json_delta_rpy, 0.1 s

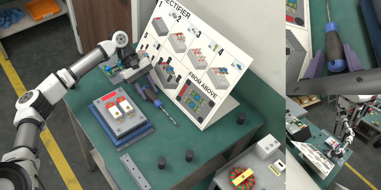R 705 327 18, 26 -66 -71, -96 -26 -12, 41. Base. Camera 429 -288 906, 23 55 -80, 93 -38 0

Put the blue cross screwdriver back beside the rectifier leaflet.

{"arm": {"position": {"x": -0.7, "y": 2.3, "z": 2.8}, "grip": 0.44}}
